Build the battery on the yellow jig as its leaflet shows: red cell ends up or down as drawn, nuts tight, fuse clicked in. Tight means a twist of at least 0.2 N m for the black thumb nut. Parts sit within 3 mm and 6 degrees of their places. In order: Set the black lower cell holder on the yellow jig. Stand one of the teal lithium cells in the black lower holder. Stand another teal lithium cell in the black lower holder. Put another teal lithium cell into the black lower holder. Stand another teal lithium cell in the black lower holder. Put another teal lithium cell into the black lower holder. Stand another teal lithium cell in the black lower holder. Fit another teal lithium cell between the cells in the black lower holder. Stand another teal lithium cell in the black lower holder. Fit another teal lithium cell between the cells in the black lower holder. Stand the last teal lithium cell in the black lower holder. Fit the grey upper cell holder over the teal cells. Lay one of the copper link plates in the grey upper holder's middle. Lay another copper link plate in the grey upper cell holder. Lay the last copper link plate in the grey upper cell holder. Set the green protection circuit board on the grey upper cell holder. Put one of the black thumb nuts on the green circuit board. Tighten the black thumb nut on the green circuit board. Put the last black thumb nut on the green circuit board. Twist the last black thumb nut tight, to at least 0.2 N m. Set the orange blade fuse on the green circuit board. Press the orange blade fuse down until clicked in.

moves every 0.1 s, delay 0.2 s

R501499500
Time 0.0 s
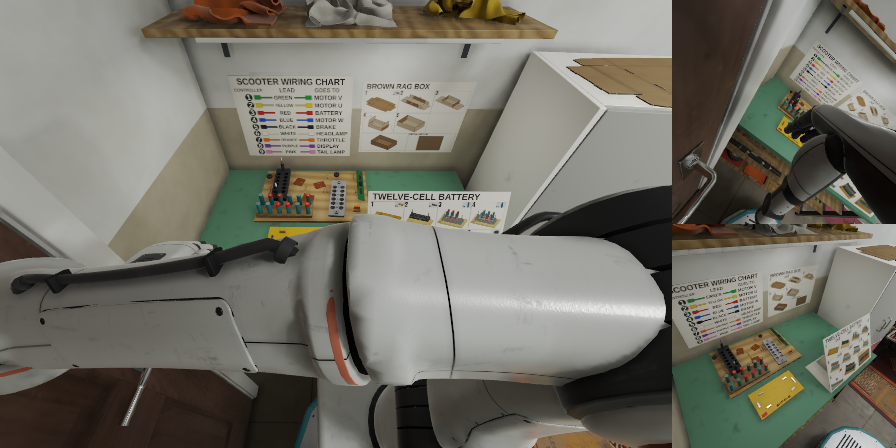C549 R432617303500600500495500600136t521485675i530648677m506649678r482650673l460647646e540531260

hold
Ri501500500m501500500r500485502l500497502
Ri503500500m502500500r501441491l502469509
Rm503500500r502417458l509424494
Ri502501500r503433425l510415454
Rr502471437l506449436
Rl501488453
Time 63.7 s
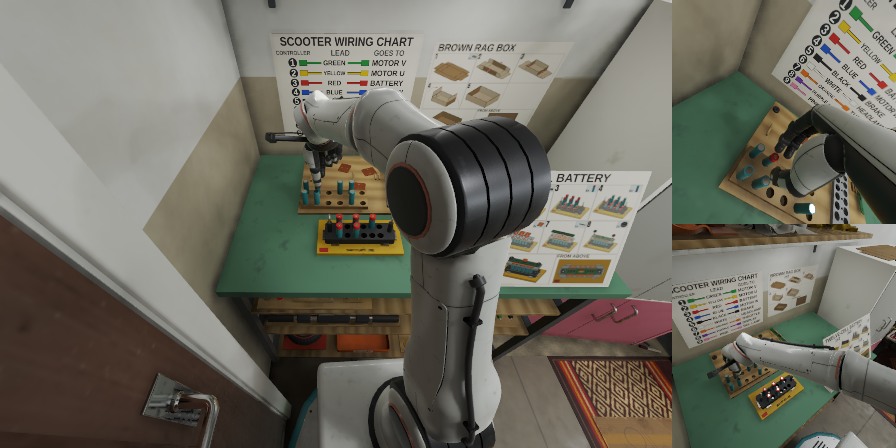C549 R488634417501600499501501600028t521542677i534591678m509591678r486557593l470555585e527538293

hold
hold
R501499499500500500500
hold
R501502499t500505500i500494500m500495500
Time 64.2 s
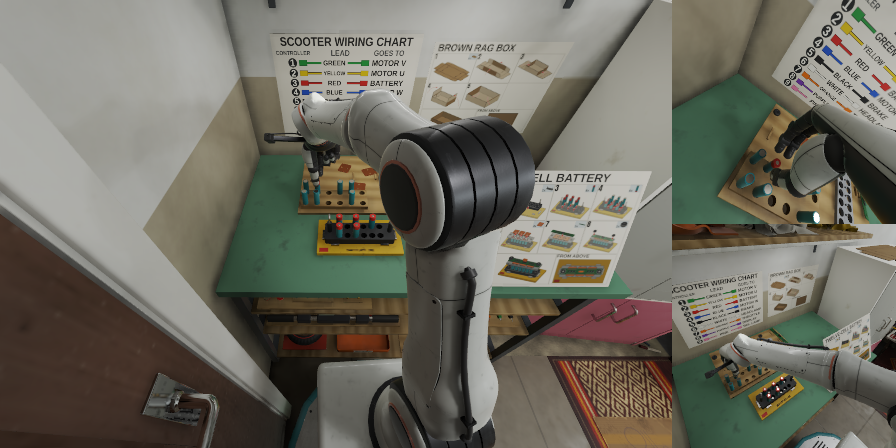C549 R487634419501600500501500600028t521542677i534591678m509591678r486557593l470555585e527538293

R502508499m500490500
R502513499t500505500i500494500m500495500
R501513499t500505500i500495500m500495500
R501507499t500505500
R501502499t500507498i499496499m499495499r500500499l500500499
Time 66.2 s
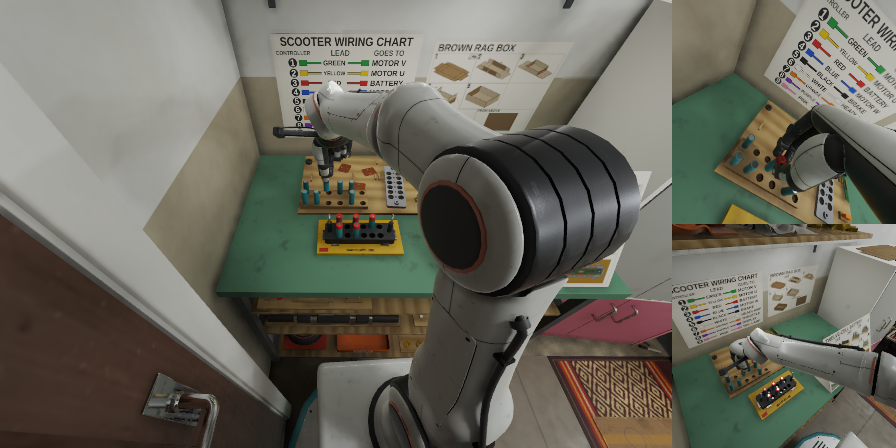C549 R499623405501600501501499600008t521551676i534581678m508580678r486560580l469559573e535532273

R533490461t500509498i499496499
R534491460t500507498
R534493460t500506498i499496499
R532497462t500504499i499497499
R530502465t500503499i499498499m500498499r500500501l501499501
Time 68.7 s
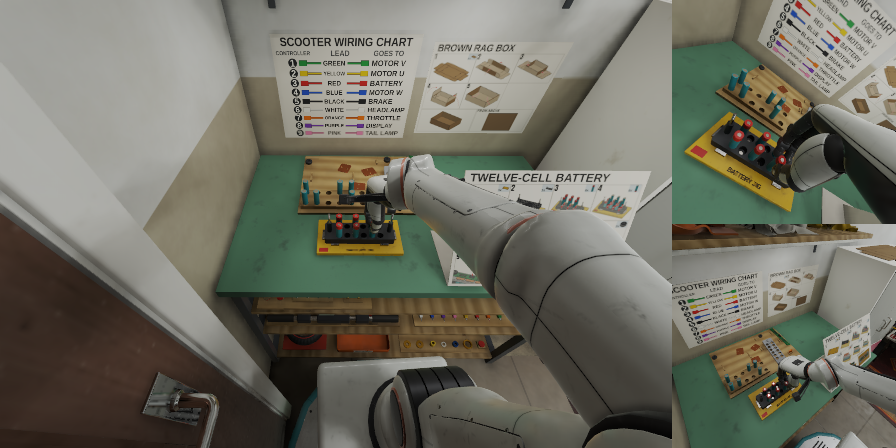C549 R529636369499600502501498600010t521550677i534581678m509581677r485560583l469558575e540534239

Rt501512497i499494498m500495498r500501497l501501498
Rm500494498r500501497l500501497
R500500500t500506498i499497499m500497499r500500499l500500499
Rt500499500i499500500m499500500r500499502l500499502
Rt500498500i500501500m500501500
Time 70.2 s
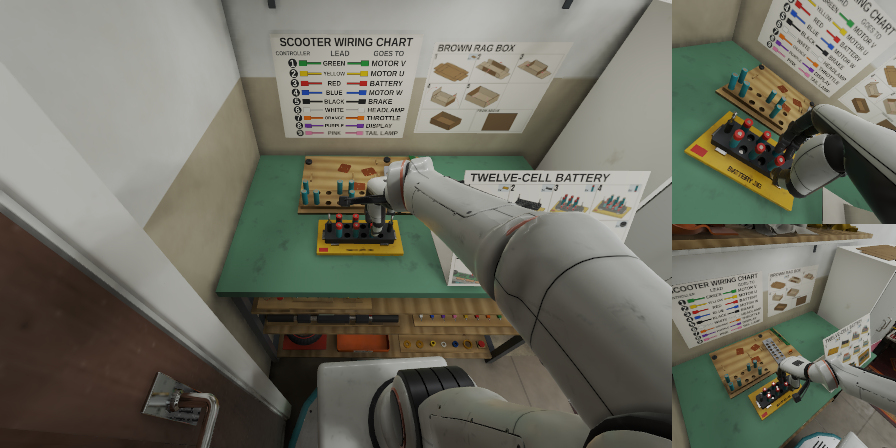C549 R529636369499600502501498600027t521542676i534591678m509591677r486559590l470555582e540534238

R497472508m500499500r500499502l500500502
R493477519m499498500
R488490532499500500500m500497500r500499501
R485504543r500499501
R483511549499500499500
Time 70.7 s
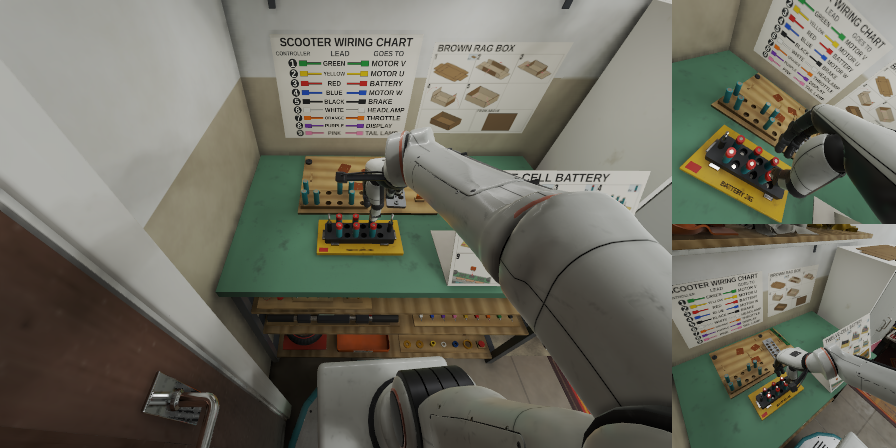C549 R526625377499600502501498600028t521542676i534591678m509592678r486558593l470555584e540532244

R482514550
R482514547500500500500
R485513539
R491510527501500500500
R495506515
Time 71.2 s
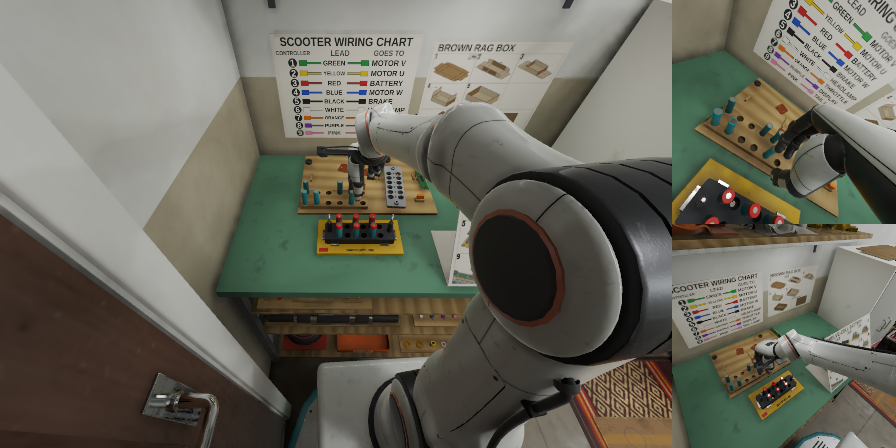C549 R517632402501600498501502600027t521542676i534591678m509591678r486557594l470555584e537532273

R498502506
hold
hold
hold
R501505498501500500500t501505500i500495500m500494500
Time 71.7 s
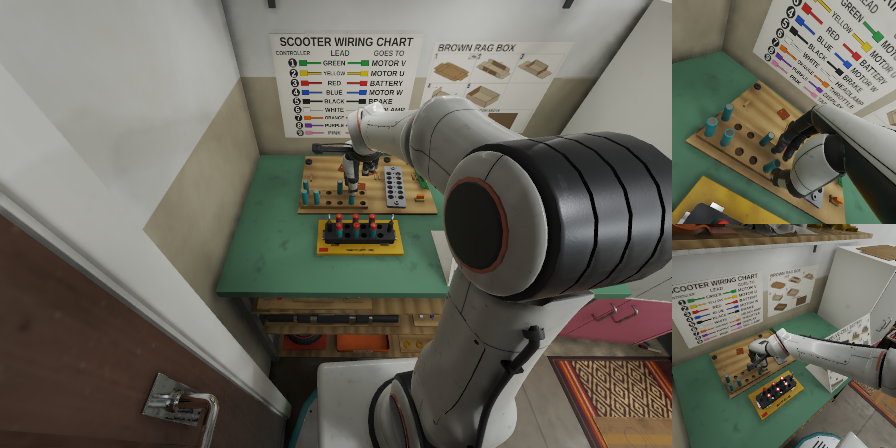C549 R515634406501600499501501600027t521542676i534591678m509591678r486557594l470555584e536533278

R501512498t501509500
R501514498501500500500t500504500i500495500m500494500
R501511499t500504500i500495500m500495500
R501505499t500499500i500499500m500499500
Rt501508498i499496499m499496498r500500498l501500499
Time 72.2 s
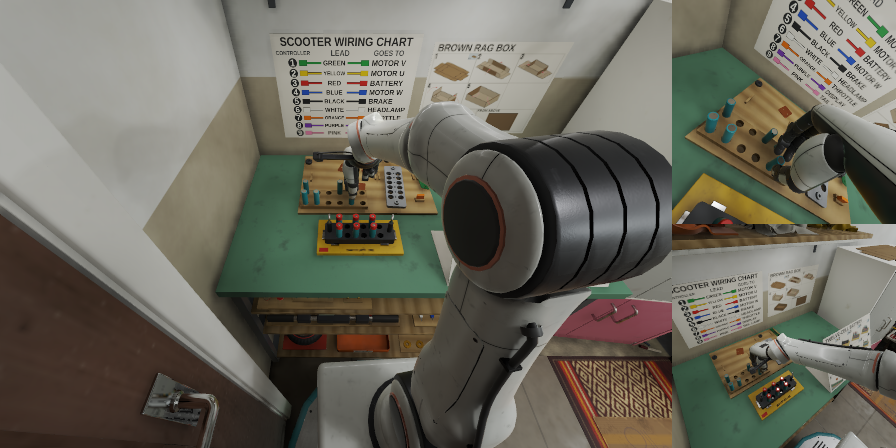C549 R516639406501600500500500600014t521549677i534585678m509583678r486557594l470555584e536533279

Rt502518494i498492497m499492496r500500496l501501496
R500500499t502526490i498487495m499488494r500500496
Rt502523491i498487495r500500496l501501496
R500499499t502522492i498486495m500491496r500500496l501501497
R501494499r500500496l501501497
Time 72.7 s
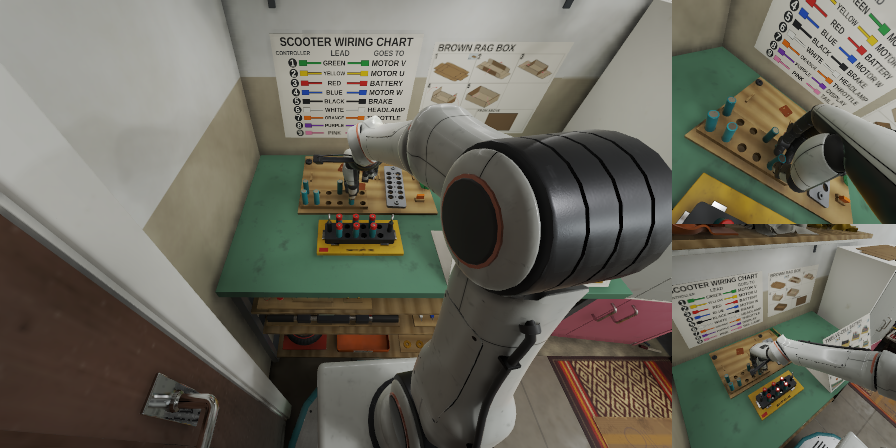C549 R515640406501600500501500600006t522554675i534584678m508579676r486557589l470556580e536533279

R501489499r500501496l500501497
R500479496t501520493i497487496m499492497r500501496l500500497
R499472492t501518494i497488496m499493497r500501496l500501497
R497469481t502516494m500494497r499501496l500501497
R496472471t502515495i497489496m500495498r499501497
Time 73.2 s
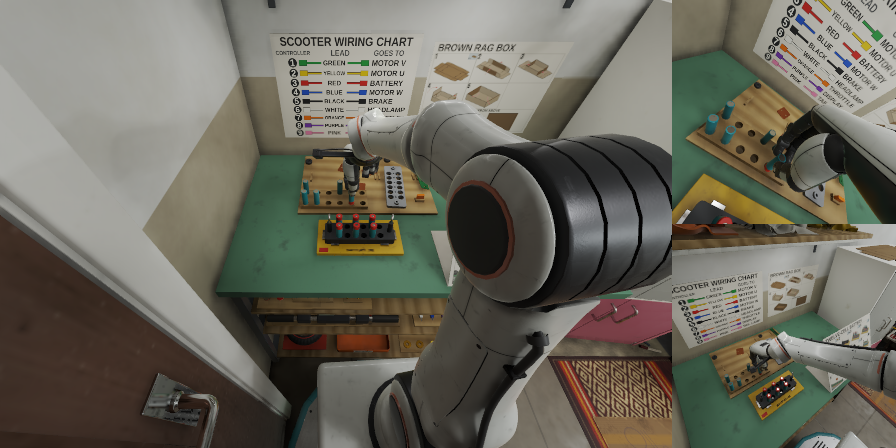C549 R515632404501600501501499600005t521555675i534584678m508579676r486558583l470558575e536532275

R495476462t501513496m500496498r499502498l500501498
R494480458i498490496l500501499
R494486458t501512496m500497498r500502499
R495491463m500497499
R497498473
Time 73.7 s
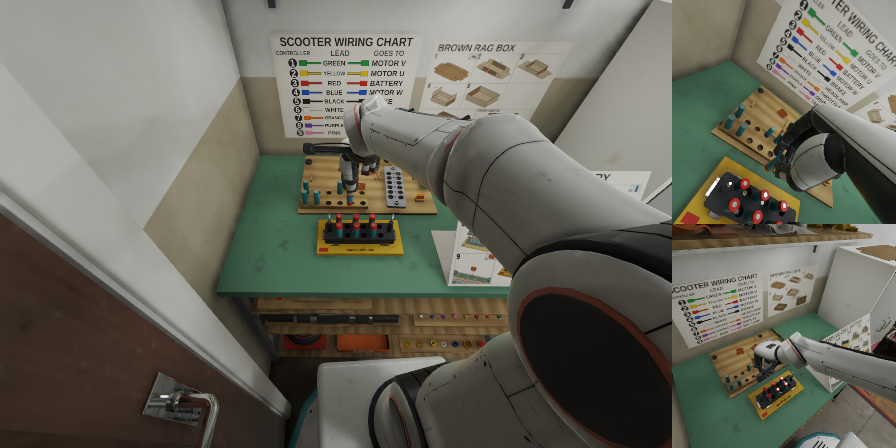C549 R512620386501600502501498600006t521554675i534583678m508579676r486560580l469559572e541531254

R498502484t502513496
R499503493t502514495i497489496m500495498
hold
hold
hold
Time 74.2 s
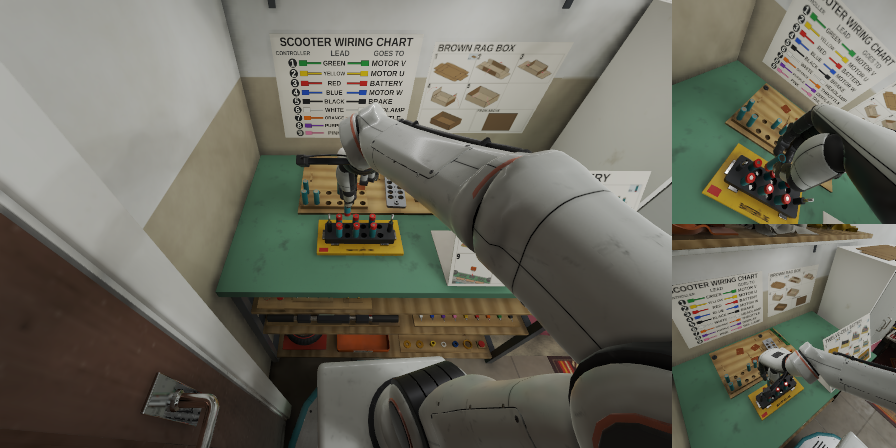C549 R511620377501600501501499600006t521554675i534584678m508579677r486561580l469560572e543532247

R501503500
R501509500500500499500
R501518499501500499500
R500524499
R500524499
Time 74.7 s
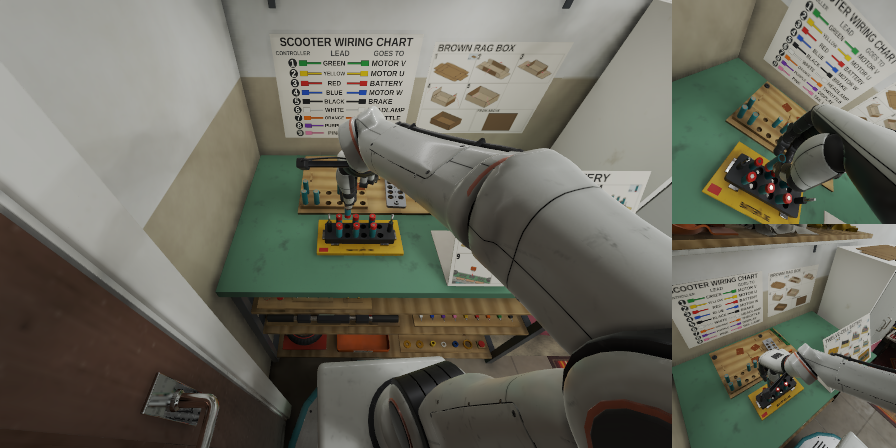C549 R511625377502600501501499600006t521554675i534584678m508579676r486561580l469560572e542532248

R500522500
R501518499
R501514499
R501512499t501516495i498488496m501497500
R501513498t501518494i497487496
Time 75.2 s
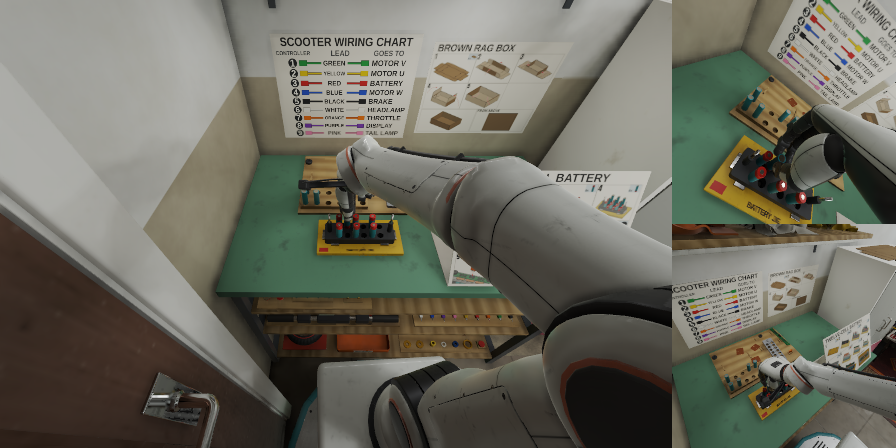C549 R511634378502600502500498600005t522553675i534583678m508577675r486561580l469560572e541532252

R501513497t501521493i498489497m500496500
Rt501521493
Rt500519493m500498501
Rt500515495i497489496m501504504
Rt499511496i497490496m501510507
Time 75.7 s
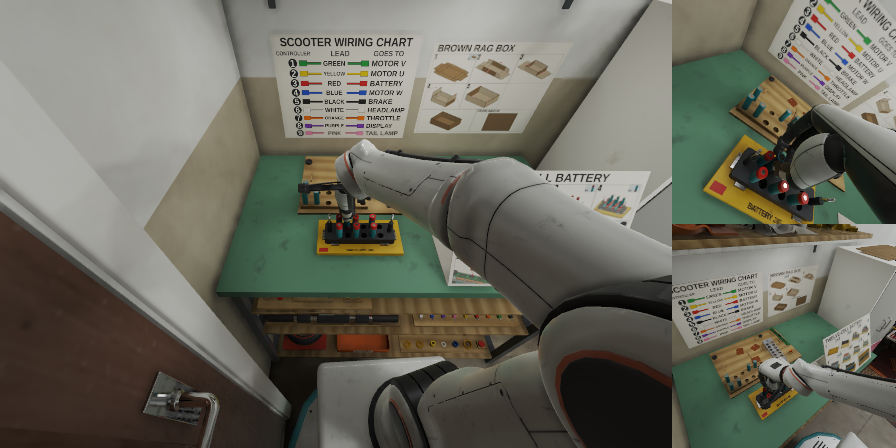C549 R510636378502600502500498600000t523556675i535586679m508567669r486561580l469560572e541531253

R502507498t499507497i498491497m501512508
R502503498t499506498i498491497
R501498498m501513509
R501489498t499507498i498489497m501512508
R501481499i498489497
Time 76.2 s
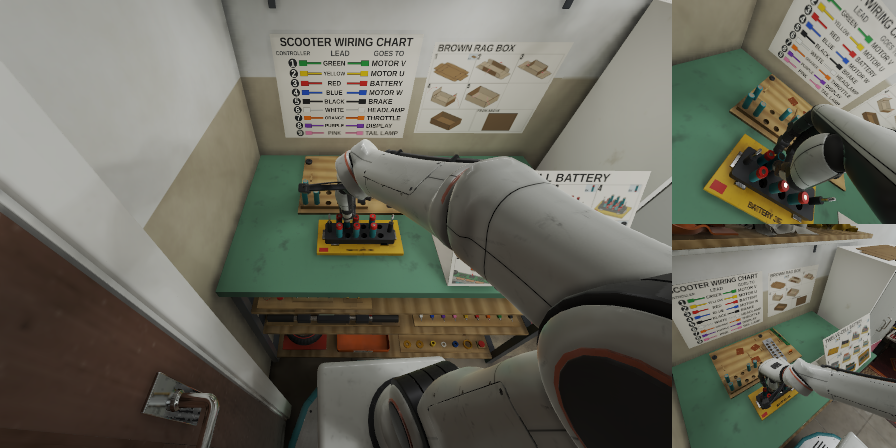C549 R511635378502600501500499600000t523556675i535587679m508568670r486561580l469560572e541531252

R501476500t500504499i498490497m500504502
R500476500t501502499i497491497
R500481500t501501500
R500487500t501501500i498492498m501504502
Rt501503499m501503501
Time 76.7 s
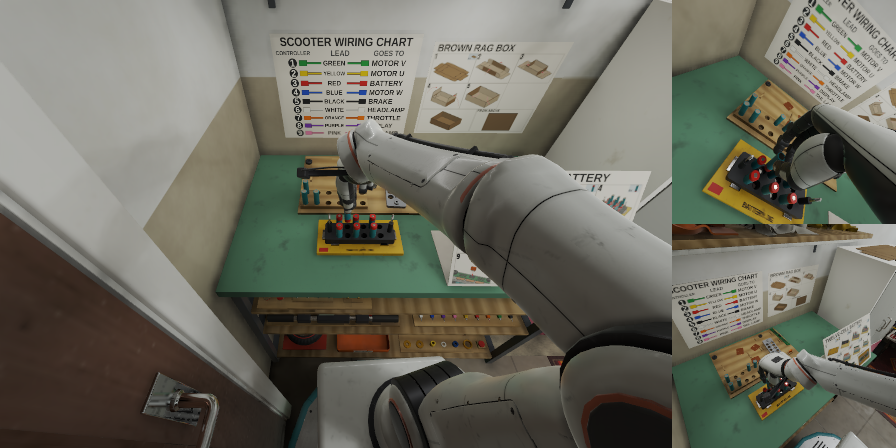C549 R511625377502600501501499600003t522556675i535587679m508573674r486561580l469560572e542532248

Rm501504502
Rt501500500i498494498m500505502
R501499500t500499500r500500501l501499501
Rm500504502r500499502l501499502
R501503500502500500500t501501500i498493498m500502501
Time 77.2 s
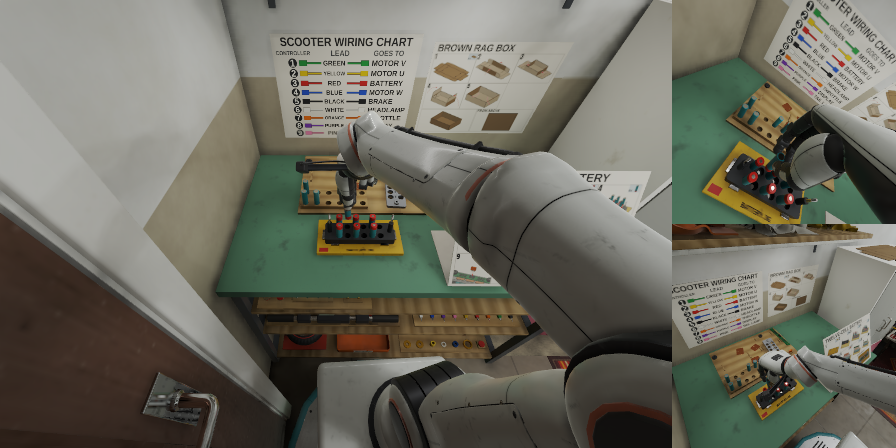C549 R511623377502600501501499600005t523554675i535587679m508574674r486561580l469559572e543532248

R501508500503500499500t501505498m500499499r499500500
R501517499503500499500t502508498i499493498m500498499r499501499l500500499
R501523500502500500500t502507498i499494498r500501498l500501499
R501524499t502509498i499493498m500498499
R501521499501500500500t502510497m500497498r500501499
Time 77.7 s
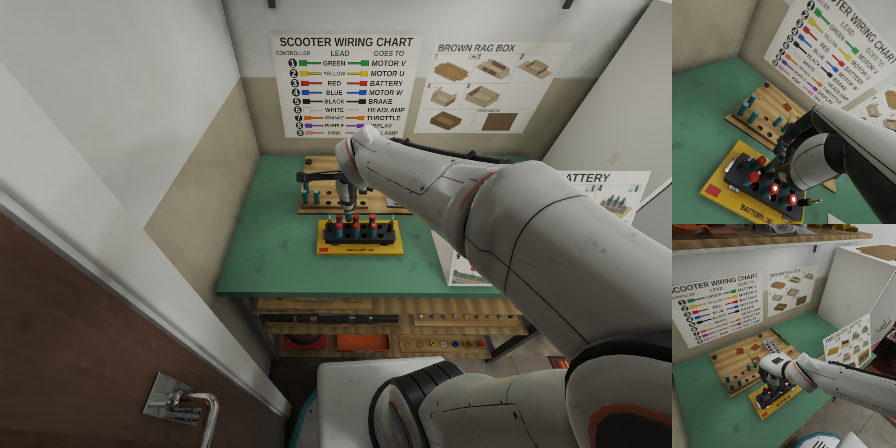C549 R511630378503600505500495600005t523553676i534585679m508575674r485560581l469559573e542532249

R500518499i498492497m500496498l501500499
R501516499t502510497i498491498
R502516499i498491497m501503503
R502516498t500512496i498490497m501507506
R502515497
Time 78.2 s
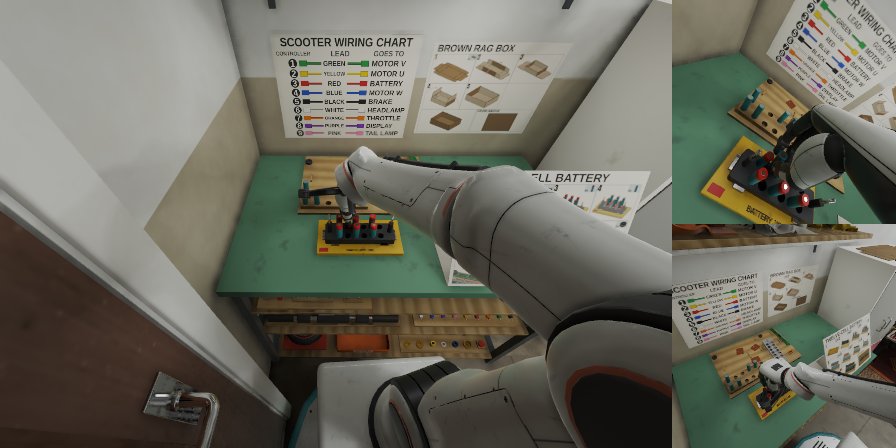C549 R511636379503600507500493600000t523554676i534585679m508566667r486561580l469559572e542532252

Rt499511496i498491497m501511509
hold
hold
hold
hold
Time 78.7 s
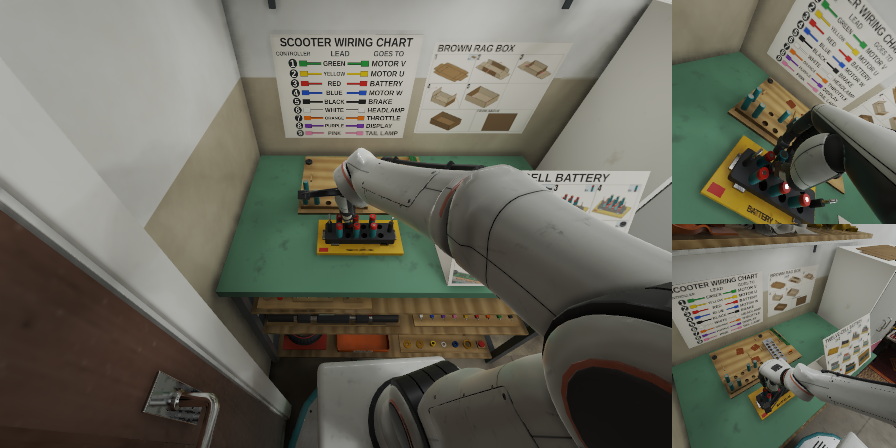C549 R511637379503600507500493600000t523554675i534584678m508565666r486561580l469559572e542532252

Rt500512496m501510509r500500499
hold
hold
hold
hold
hold
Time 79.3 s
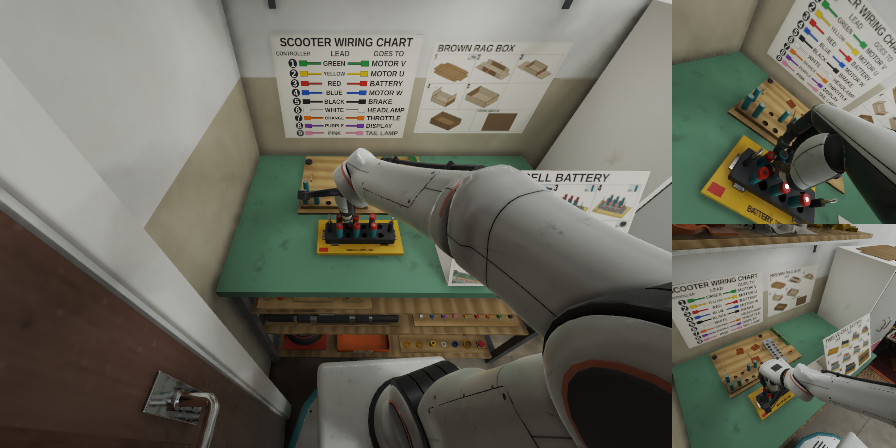C549 R511637379503600507500493600000t523554675i534584678m508564666r486561579l469559572e542532252

R503511498
R503507498
R502501498
R502493498
R501484499t500510497
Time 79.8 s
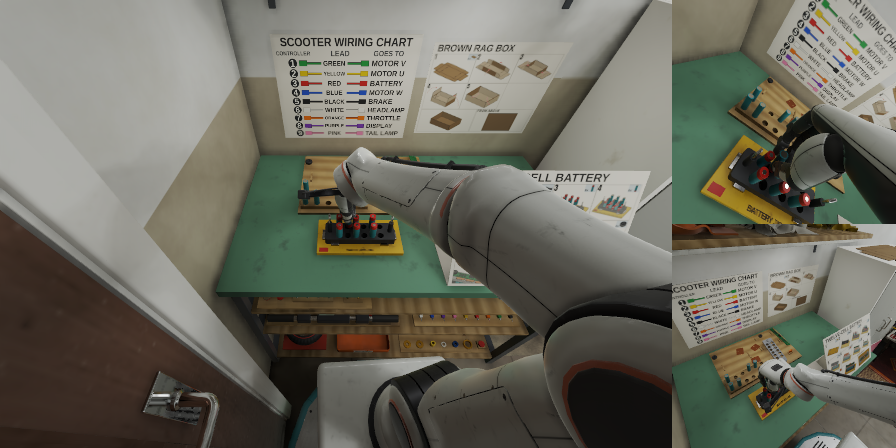C549 R511636378503600506500494600000t523554675i534585678m508565667r486561579l469559572e542532251

R501477500t500507498i498491497
R500472500t500504499
R500473500t499500500i498494498m500507503
R500479499t499499500r499500501l500500501
R501486500t500499501i498495499m501508504r500499502l501499502
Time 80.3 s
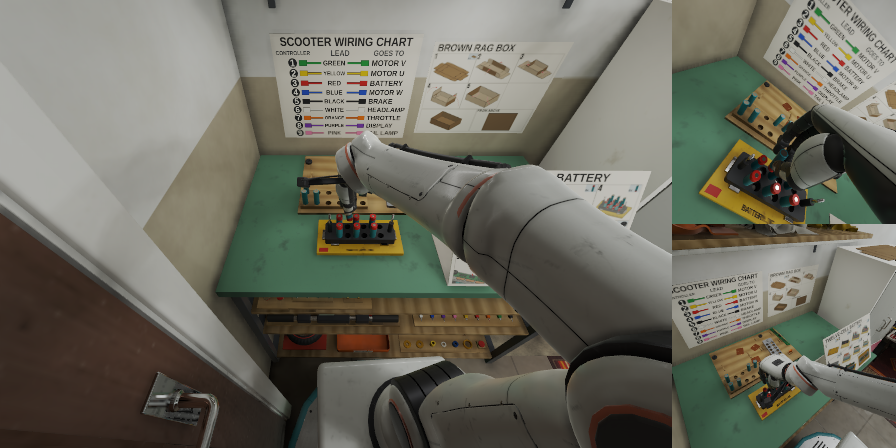C549 R511626378503600506500494600001t523556675i535586679m508570672r486561579l469559572e543532246

R501494500t500501500i498493498m501508504r500499503l501499503
Rt499500500i498493498r500499503l501499503
Rt499497501i498492498m501511505r500497511l501497510
Ri498490498m501513506
Ri498489498m501514507r500499507
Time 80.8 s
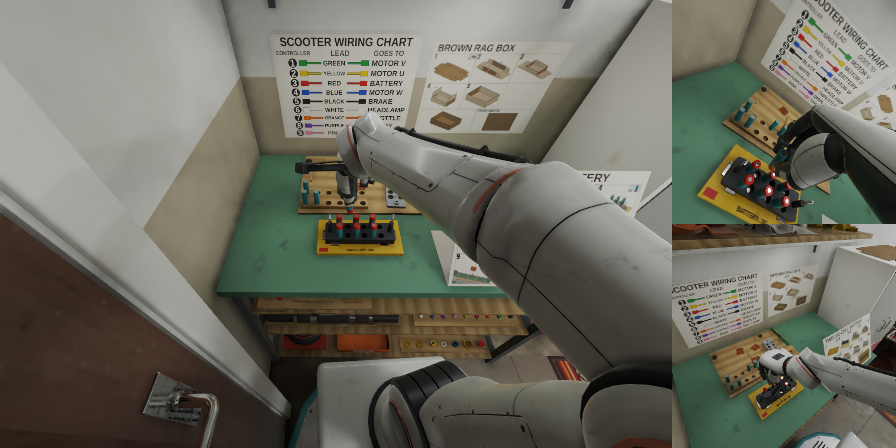C549 R511621378503600506500494600004t522555676i535588679m508572673r486559584l469558576e543532245

Ri497487497m501513506r500500503l500500502
Ri496486496m501512505
Ri496486496m502511504
Ri496487496
Ri500498499m500496498
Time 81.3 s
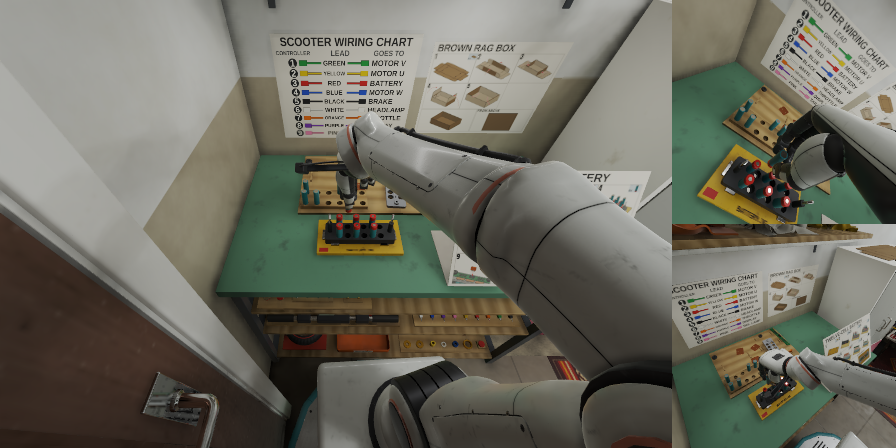C549 R511621378503600506500494600011t521551677i533580678m509586680r486557594l470555584e543532245

Ri501506501m499493497
Ri502508502m499493497
Rt500498500i501508502m499499499
R501501501499500501500t500492500i501510501m500507500
R501502502497500501500t500491500i500510500m500509500
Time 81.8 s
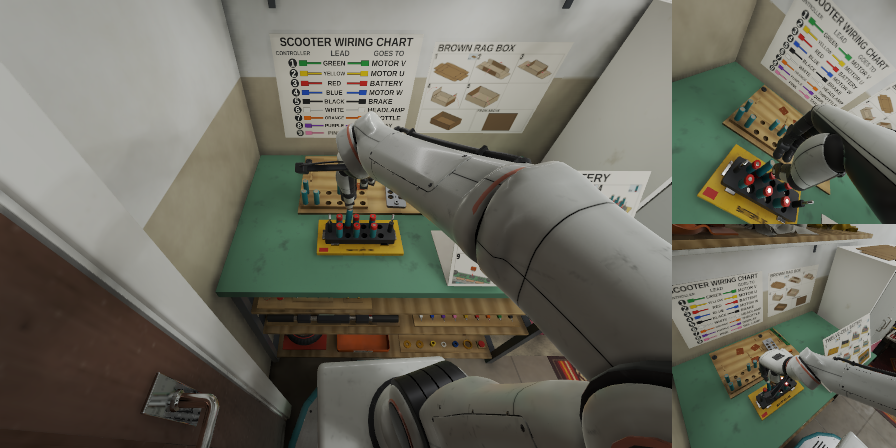C549 R511621378503600506500494600008t521552677i533580677m509582678r486557594l470555584e543532245

R501504503495500501500
R502506504493500502500
R502507506492500503500
R502507506492500503500
R502507506492500502500
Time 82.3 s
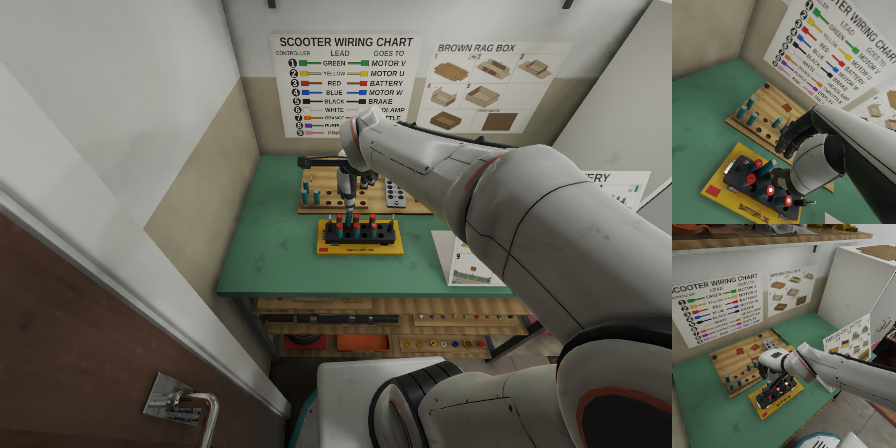C549 R511623379500600497500503600027t521543677i533591678m509591678r486557594l470555584e541531252

R502507506492500502500
R502507506493500502500
R502506505493500502500
R501504503495500502500
R501503502497500501500
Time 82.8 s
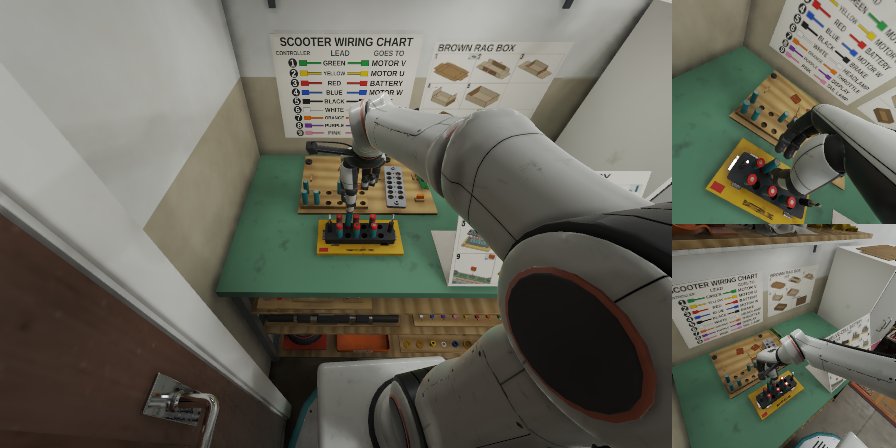C549 R512628381496598482500518598027t521543677i533591678m509591678r486557594l470555584e538531263

hold
hold
R501499499500500500500
hold
hold
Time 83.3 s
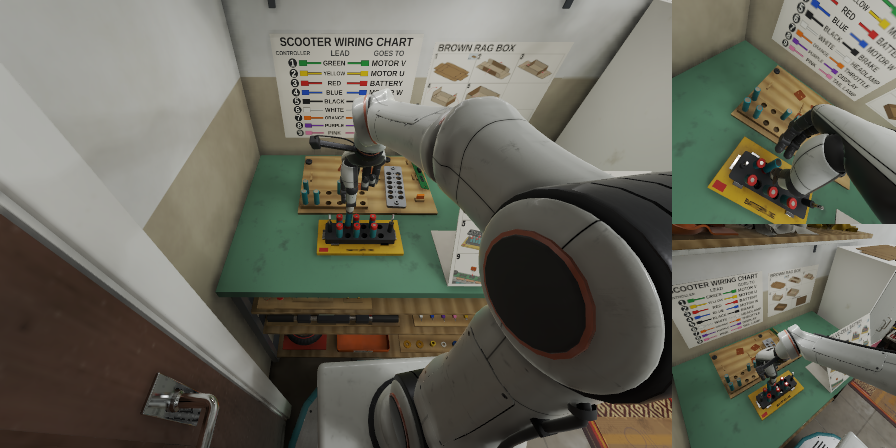C549 R512628382495597478500522597027t521543677i533591678m509591678r486557594l470555584e538531266

R501502499
R501504499499500501500
R501507499
R502509498499501501500
R501510497
R501508498
